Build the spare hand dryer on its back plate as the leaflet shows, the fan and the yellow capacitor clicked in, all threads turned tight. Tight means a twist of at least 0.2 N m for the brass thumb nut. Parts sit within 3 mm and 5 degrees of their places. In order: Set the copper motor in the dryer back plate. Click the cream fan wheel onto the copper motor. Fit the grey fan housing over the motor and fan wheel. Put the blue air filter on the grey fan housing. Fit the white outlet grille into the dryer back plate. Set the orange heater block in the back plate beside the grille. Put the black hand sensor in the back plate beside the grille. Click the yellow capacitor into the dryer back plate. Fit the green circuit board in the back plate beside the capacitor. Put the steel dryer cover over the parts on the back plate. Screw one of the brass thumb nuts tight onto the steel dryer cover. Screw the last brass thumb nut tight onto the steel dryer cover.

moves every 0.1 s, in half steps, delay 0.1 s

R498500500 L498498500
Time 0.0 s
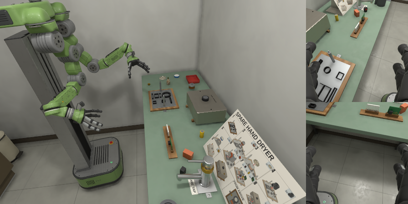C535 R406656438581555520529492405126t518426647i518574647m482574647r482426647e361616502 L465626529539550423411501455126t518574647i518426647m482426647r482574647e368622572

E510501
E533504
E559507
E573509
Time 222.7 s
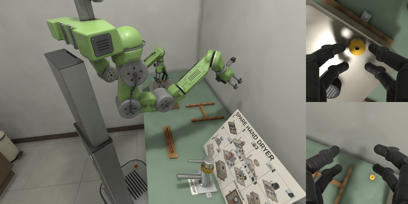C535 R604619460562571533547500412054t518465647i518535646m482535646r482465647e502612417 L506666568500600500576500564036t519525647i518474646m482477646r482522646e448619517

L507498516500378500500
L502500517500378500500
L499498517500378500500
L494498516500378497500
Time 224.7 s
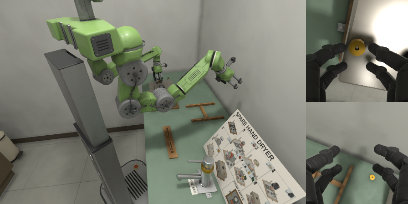C535 R604619460562571533547500412054t518465647i518535646m482535646r482465647e502612417 L499666569500600500551500414035t519525647i518475646m482475647r482525647e443598515

L503500490500430500500
hold
L498498499
hold
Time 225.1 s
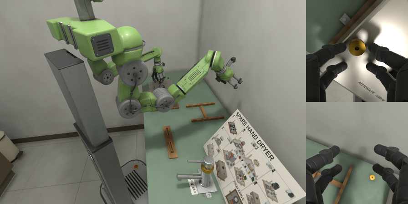C535 R604619460562571533547500412054t518465647i518535646m482535646r482465647e502612417 L500667568500600500575500433035t519525647i518475646m482475647r482525647e444597515

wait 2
L498498499t500495500i500505500m500505500r500495500
hold
Lt500495500i500505500m500505500r500495500
L498498499503502500500t500495500i500505500m500505500r500495500
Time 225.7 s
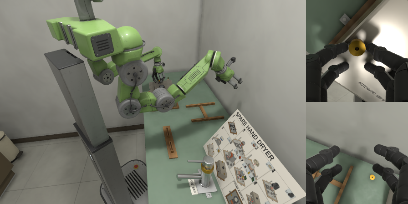C535 R604619460562571533547500412054t518465647i518535646m482535646r482465647e502612417 L500667568500600500574500433026t519521646i518479646m482479647r482521647e444597515

Lt500495500i500505500m500505500r500495500e502522501
Lt499500500i500499500m500505500r500495500e503526503
Lt500501500i500500499m500505500r500495500e503524505
L497500500500502500500m500505500r500495500
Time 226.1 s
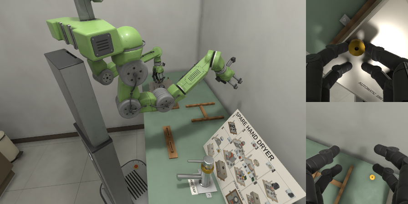C535 R604619460562571533547500412054t518465647i518535646m482535646r482465647e502612417 L500667568500600501574500432024t518519647i518479647m482486647r482514647e443598514

L497498500500504500500t500494498i500508498m500505498r500494498
L497498500500508500500t500485494i500521492m500517491r500482491
L497498500500518500500t500477490i500532485m500527484r500473484
L495498503500530500500t500475488i500535482m500526484r500474484
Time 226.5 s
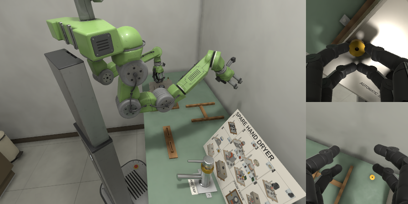C535 R604619460562571533547500412054t518465647i518535646m482535646r482465647e502612417 L500667568500600501571500429020t519517646i518481646m482494643r482505643e443598514

L493498505500550500500t500475488
L492498509500570500500
L493498512500594500500
L494498516500612500500
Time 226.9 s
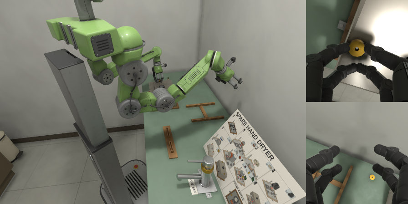C535 R604619460562571533547500412054t518465647i518535646m482535646r482465647e502612417 L499667569500600500536500407019t519517646i518482646m482495643r482505643e443600515

L499498517500622500500
L503496518500622500500
L507498516500622500500
L511498515501624498500
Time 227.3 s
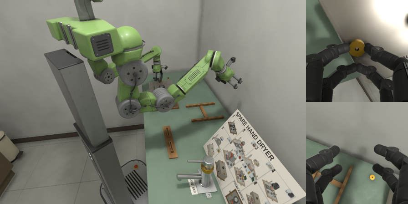C535 R604619460562571533547500412054t518465647i518535646m482535646r482465647e502612417 L499667573500600500452500412019t519517646i518482646m482495643r482505643e444602518

L514496511501624498500
L516496508500622500500
L517496504502622501500
L518496500501622498500
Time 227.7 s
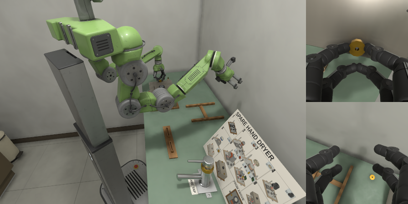C535 R604619460562571533547500412054t518465647i518535646m482535646r482465647e502612417 L502667576500600500402500482019t519517646i518482646m482495643r482505643e447605520

L518498494501624498500
L518496491500624500500
L516496487500622500500
L513498485500622500500
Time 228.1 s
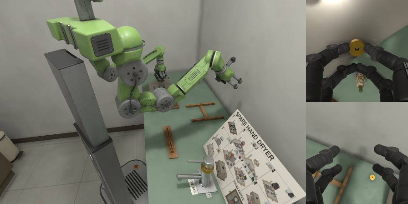C535 R604619460562571533547500412054t518465647i518535646m482535646r482465647e502612417 L506667574500600500432500573019t519517646i518482646m482495643r482505643e450608521

L508496481500624500500
L504496480500622500500
L499498479500622500500
L495496478500624500500
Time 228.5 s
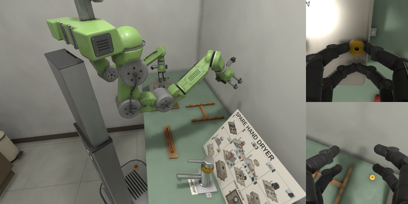C535 R604619460562571533547500412054t518465647i518535646m482535646r482465647e502612417 L507667571500600500503500600019t519516646i518482646m482495643r482505643e450611519

L491496480500624500500
L488498483500622500500
L484498484500622500500
L483496489500616500500
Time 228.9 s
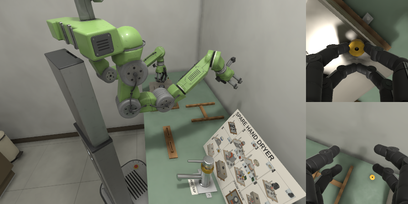C535 R604619460562571533547500412054t518465647i518535646m482535646r482465647e502612417 L505667567500600500586500552019t519517646i518482646m482495643r482505643e448616516

L487496494502584501500
L491496495502544501500
L495496496500516500500
hold
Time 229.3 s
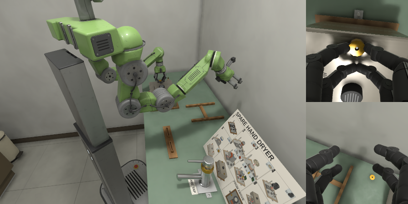C535 R604619460562571533547500412054t518465647i518535646m482535646r482465647e502612417 L504667567500600500599500514019t519517646i518482646m482495643r482505643e447618515

L498496499500500500500
hold
Lt500481492i500527488m500519490r500481490
Lt500493498i500510497m500507497r500493497
Lt500501500i500499500m500499500r500501500
L498498499500498500500t500501500
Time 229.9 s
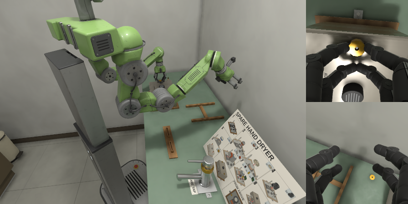C535 R604619460562571533547500412054t518465647i518535646m482535646r482465647e502612417 L504667567500600500599500513021t519517647i518481647m482494643r482506644e447618516

L498498499500496500500t500501499i500499499m500499499r500501499
L498498499500492500500t500502500i500499500m500498500r500502500
L501498498500484500500t500505500i500495500m500492501r500508501
L503498500500468500500t500507500i500493500m500487502r500514502
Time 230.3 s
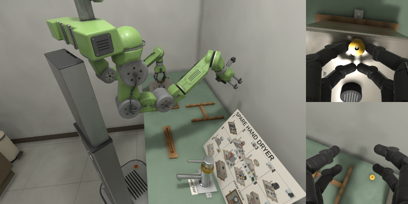C535 R604619460562571533547500412054t518465647i518535646m482535646r482465647e502612417 L504667567500600500598500518026t519520647i518479646m482491643r482508643e447618516

L504496501501452498500t500504500i500495500m500487502r500514502
L507496504501430498500i500499500m500490502r500510502
L509496505500412500500i500501500
L510496510500394500500m500497501r500503501
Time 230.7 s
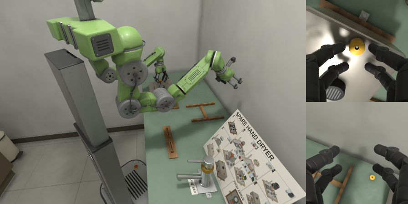C535 R604619460562571533547500412054t518465647i518535646m482535646r482465647e502612417 L506666567500600500583499556036t519525647i518474646m482477646r482523646e448616516

L507498514500384500500i500501500
L506496518500378500500
L502498517500378500500
L497498519501378498500
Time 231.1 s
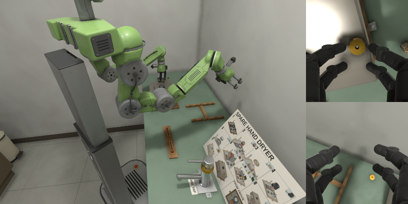C535 R604619460562571533547500412054t518465647i518535646m482535646r482465647e502612417 L508666571500600500503500600035t519525647i518475646m482476646r482524647e450609519

L493500515501376498500m500499500
L490498515501376498500
L486498514498378499500
L483498512498378499500e495488506
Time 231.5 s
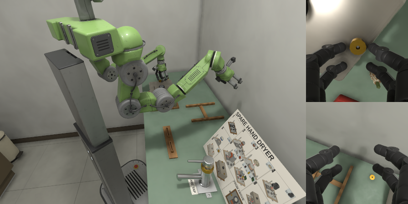C535 R604619460562571533547500412054t518465647i518535646m482535646r482465647e502612417 L506666574500600501432500573035t519525647i518475646m482475646r482524647e450606520

L481498507500378500500
L480498502500378500500
L478498498500376500500
L479500493500378500500
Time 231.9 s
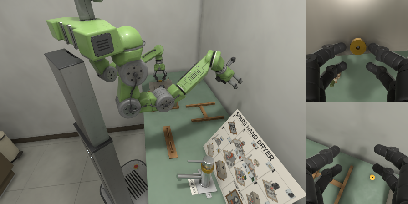C535 R604619460562571533547500412054t518465647i518535646m482535646r482465647e502612417 L502666576500600500402500482035t519525647i518475646m482475646r482525647e447602520

L482502490500382500500
L485502490500406500500
L489502494500436500500
L494500495500466500500
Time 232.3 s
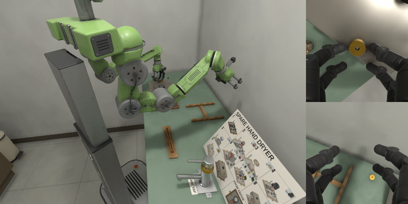C535 R604619460562571533547500412054t518465647i518535646m482535646r482465647e502612417 L500666574500600500432500427035t519525647i518475646m482475646r482525647e446600519

hold
hold
hold
Lt499495500i500505500m500504500r500495500
hold
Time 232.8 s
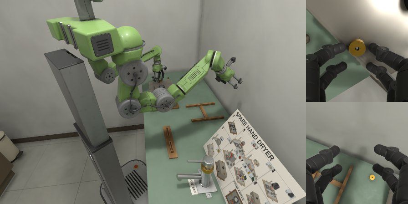C535 R604619460562571533547500412054t518465647i518535646m482535646r482465647e502612417 L499667574500600500439500421034t519525647i518475646m482475646r482524647e445600518

L497500500501502498500t500495500i500505500m500504500r500495500
Lt500495500i500505500m500504500r500495500
L498498499t500495500i500505500m500504500r500495500
L500498500t500500499i500500501m500504500r500495500
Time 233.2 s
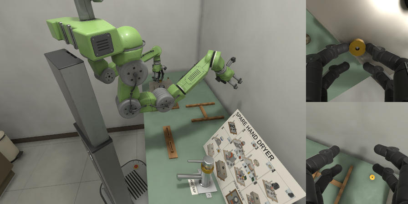C535 R604619460562571533547500412054t518465647i518535646m482535646r482465647e502612417 L499667574500600501439501421023t518519647i518481647m482481646r482517647e445600518

L500500500500502500500t500501499i500499500m500504500r500495500
Li500500499m500504500r500495500
L498498499500504500500m500504500r500496500
L498498499500508500500m500504500
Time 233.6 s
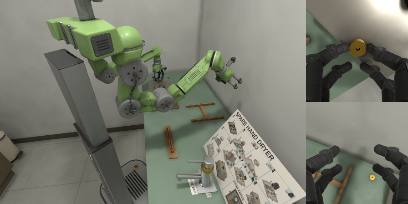C535 R604619460562571533547500412054t518465647i518535646m482535646r482465647e502612417 L499667574500600500438501422025t518521647i518480647m482485646r482512647e445600518

L500498500500518500500m500504500
L500498503500530500500t500495499i500508498m500506498r500493497
L505498504500550500500t500485495i500521492m500518491r500480490
L506498505500570500500t500477490i500532484m500528483r500470482
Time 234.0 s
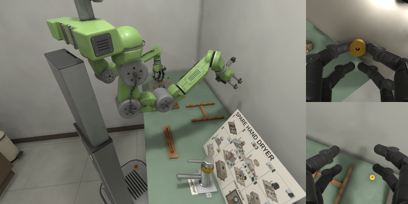C535 R604619460562571533547500412054t518465647i518535646m482535646r482465647e502612417 L500667575500600500425500434022t518520646i518481646m482491645r482507645e445601519

L512498505500594500500t500476488i500533482m500526483r500473482
L515498504500612500500t500475488i500534482m500527484r500473483
L517498501500620500500
L517498496501622498500t500476489
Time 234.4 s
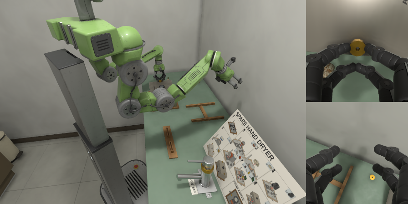C535 R604619460562571533547500412054t518465647i518535646m482535646r482465647e502612417 L503667576500600500400500498019t519518646i518483646m482493644r482503643e448602521

L516496493501622498500
L515498489500622500500
L511498486500622500500
L508496484500624500500
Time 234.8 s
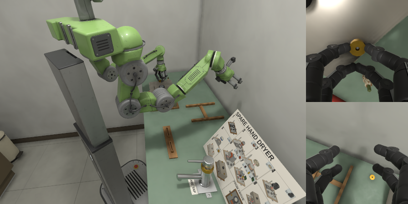C535 R604619460562571533547500412054t518465647i518535646m482535646r482465647e502612417 L506667574500600500435500576019t519518646i518483646m482493644r482503643e450605521

L505496481501624498500
L501498480501622498500
L495498481500622500500
L493496481502622501500
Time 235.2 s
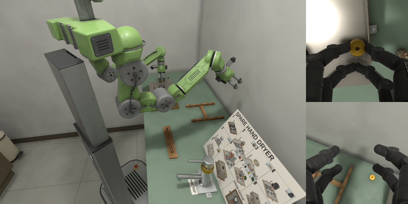C535 R604619460562571533547500412054t518465647i518535646m482535646r482465647e502612417 L507667570501600500529500596019t519518646i518483646m482493644r482503643e449610518

L490498484502624501500
L487498487500616500500
L489496491500580500500
L494496495500538500500
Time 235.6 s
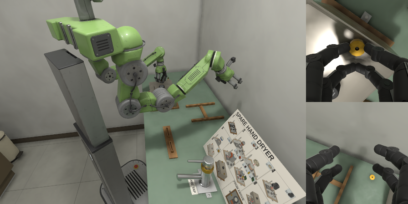C535 R604619460562571533547500412054t518465647i518535646m482535646r482465647e502612417 L505667567500600500588500548019t519517646i518482646m482493644r482503643e448615516

L497498497500512500500
hold
hold
Lt500482492i500527487m500521488r500479488
Lt500494498i500510497m500508497r500493497
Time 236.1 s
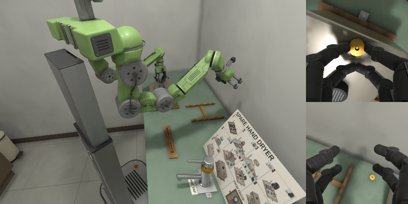C535 R604619460562571533547500412054t518465647i518535646m482535646r482465647e502612417 L505667567500600500590500543020t519517646i518482646m482493644r482503644e447615516

L500496500500498500500t500501500i500499500m500499500r500501500
L500498500500496500500t500501500i500499500m500499500
L500498500501492498500t500502500i500499500m500499500r500501500
L501498498501484498500t500502500i500499500m500498500r500502500
L503496500500468500500t500505500i500496500m500493500r500507500
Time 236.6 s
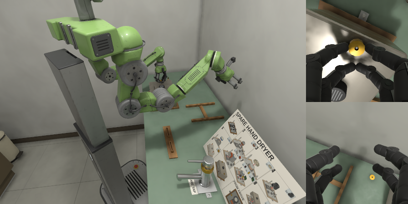C535 R604619460562571533547500412054t518465647i518535646m482535646r482465647e502612417 L505667567501600500588499547025t519520646i518479647m482491645r482506644e448614516

L503496503500450500500t500506500i500493499m500487501r500516501
L505496507500430500500t500504500i500495500m500488502r500516502
L507496511500412500500t500501500i500499500m500491501r500512502
L506496515498396499500m500495501
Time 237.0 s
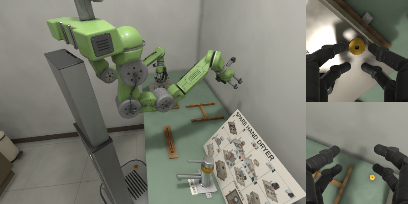C535 R604619460562571533547500412054t518465647i518535646m482535646r482465647e502612417 L507666568500600500562500579036t519525646i518473646m482479646r482520646e449611517

L502498517500384500500
L499498517500378500500r500502500
L496498517501378498500
L492498516501378498500
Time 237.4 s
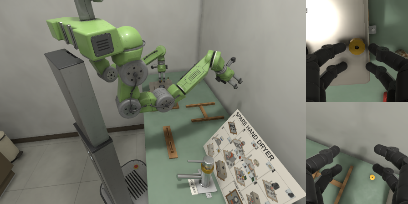C535 R604619460562571533547500412054t518465647i518535646m482535646r482465647e502612417 L507666572500600500482500598035t519525646i518475646m482476646r482524646e450606520

L489498514500378500500
L484498510498378499500
L482498509498378499500
L481498505500378500500
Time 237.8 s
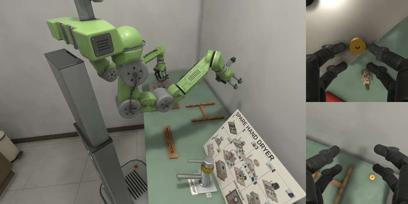C535 R604619460562571533547500412054t518465647i518535646m482535646r482465647e502612417 L505666575500600500412500548035t519525646i518475646m482475646r482525646e449602521

L479498501500378500500
L478502498500378500500
L481502495500384500500
L487502494500420500500
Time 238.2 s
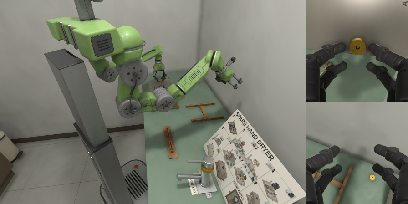C535 R604619460562571533547500412054t518465647i518535646m482535646r482465647e502612417 L502666576500600500404500473035t519525646i518475646m482475646r482525646e447599520

L493500496500460500500
L495502496500484500500
hold
hold
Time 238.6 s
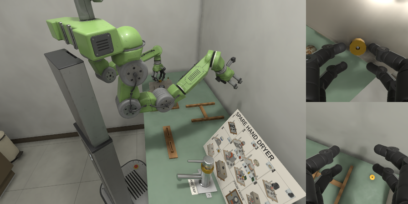C535 R604619460562571533547500412054t518465647i518535646m482535646r482465647e502612417 L500667575500600500422500438035t519525646i518475646m482475646r482525646e446598519

hold
Lt500496500i500505500m500505500r500495500
L498496499
Lt500496500i500505500m500505500
Lt500496500i500505500m500505500r500495500
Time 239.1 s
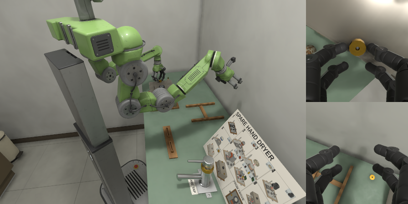C535 R604619460562571533547500412054t518465647i518535646m482535646r482465647e502612417 L500667575500600500421500438028t519522646i518478646m482479647r482522646e446598519

L498500499500502500500t500496500i500505500m500505500
Lt500501500i500505500m500505500r500495500
Li500499500m500505500r500495500
Li500499500m500505500r500495500
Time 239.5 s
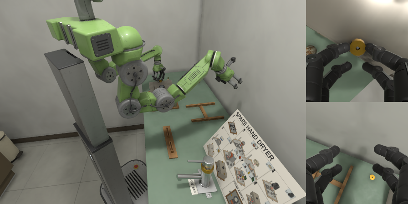C535 R604619460562571533547500412054t518465647i518535646m482535646r482465647e502612417 L500666575500600500421500439023t519520647i518482647m482484647r482517646e446598519

Lm500504500r500495500
Lt500493498i500511496m500509496r500491496
Lt500478491i500532484m500528484r500472484
Lt500466481i500547468m500541468r500459469
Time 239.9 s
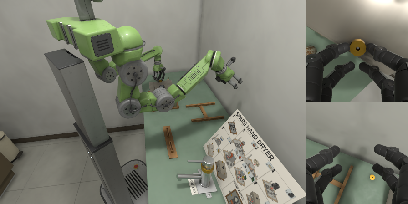C535 R604619460562571533547500412054t518465647i518535646m482535646r482465647e502612417 L500667575500600500421500439023t519520646i518482647m482491646r482510646e446598519

Lt500464478i500550463m500540466r500460467
Lt500464478m500540466
hold
L498496499500504500500
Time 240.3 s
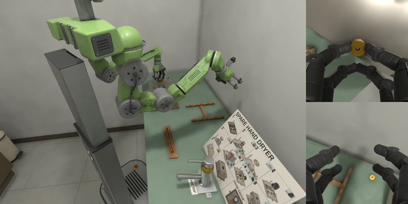C535 R604619460562571533547500412054t518465647i518535646m482535646r482465647e502612417 L500667575500600500421500439018t519518645i518484646m482496643r482505643e446598519

L498496499500508500500
L500496500498518499500
L502496501498528499500
L502496501500536500500
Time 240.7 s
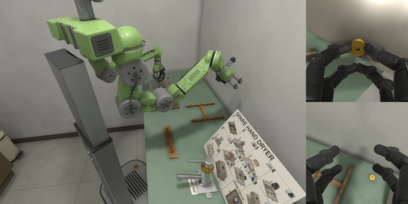C535 R604619460562571533547500412054t518465647i518535646m482535646r482465647e502612417 L501667575500600500416500447018t519518645i518484646m482496643r482505643e446598520

L502496501501536498500
L502496501501524498500
hold
hold
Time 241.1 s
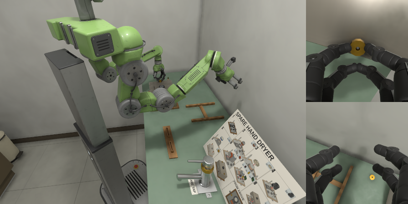C535 R604619460562571533547500412054t518465647i518535646m482535646r482465647e502612417 L501667575500600500406501465018t519518645i518484646m482496643r482505643e447599520

hold
hold
L498496499500506500500
L500496500500516500500
L502496501500526500500
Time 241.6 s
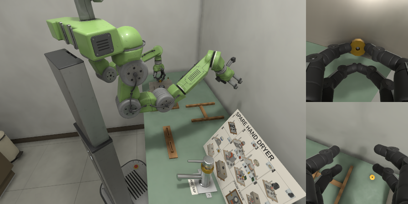C535 R604619460562571533547500412054t518465647i518535646m482535646r482465647e502612417 L502667575500600501405500468018t519518645i518484646m482496643r482505643e447599520

L503496500500538500500
L506496499500552500500
L508496499500562500500
L508496499500568500500
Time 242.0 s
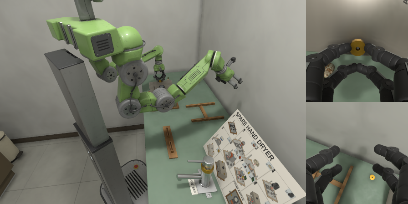C535 R604619460562571533547500412054t518465647i518535646m482535646r482465647e502612417 L503667576500600501400500492018t519518645i518484646m482496643r482505643e448600520

L508496496500568500500
L508496496500568500500
L507496495500568500500
L505496494500568500500
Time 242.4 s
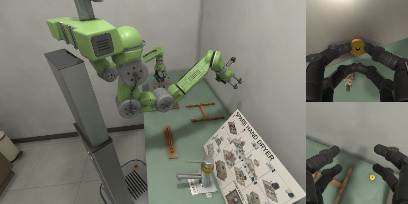C535 R604619460562571533547500412054t518465647i518535646m482535646r482465647e502612417 L505667575500600500409500541018t519518645i518484646m482496643r482505643e449601521

L505496494500564500500
L504496495500542500500
L500496497500518500500
Le505530507
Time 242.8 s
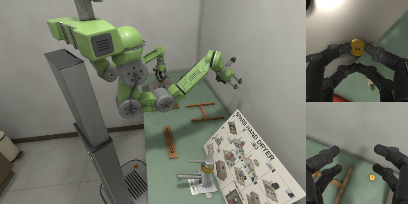C535 R604619460562571533547500412054t518465647i518535646m482535646r482465647e502612417 L506667574500600500433500575018t519518645i518484646m482496643r482505643e450603520

hold
hold
L500496497500516500500
L501496496500532500500
